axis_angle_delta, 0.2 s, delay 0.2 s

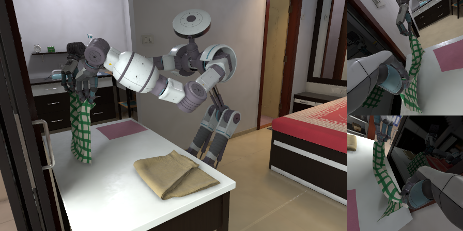R 877 -156 1141, 3 4 -100, 71 70 5, 0, tips 21 53 151, 31 68 154, 6 68 153. L 879 208 1144, 3 -6 -100, -36 93 -7, 0, tips 23 -51 151, 31 -70 154, 6 -67 152. Base. Camera 1135 1309 1394, -51 -80 -30, -84 55 -3

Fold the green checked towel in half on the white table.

right position: -0.5 1.1 2.9; rotation: 0.62 -0.57 0.54 2.2; thumb: 0.4 2.8 -1.3; index: -0.2 -1.9 -0.9; middle: 0.1 -0.9 -0.4
left position: -0.5 2.3 2.8; rotation: -0.84 -0.29 0.46 2.4; thumb: 0.0 -1.7 -0.7; index: -0.1 1.3 -0.5; middle: 0.0 0.2 -0.1
base: 0.0 0.0 0.0
